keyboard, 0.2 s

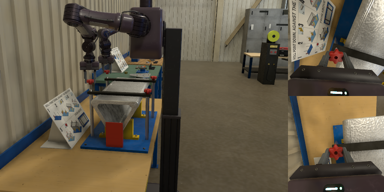R -270 370 2020, 2 98 20, 99 0 -12, 42. L -319 359 1621, 1 100 0, 99 -1 11, 42. Base. Camera 715, 0 27 96, 100 -2 0

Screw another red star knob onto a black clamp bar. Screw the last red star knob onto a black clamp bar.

R> x10 L> d1 f5 w2 q11 x10
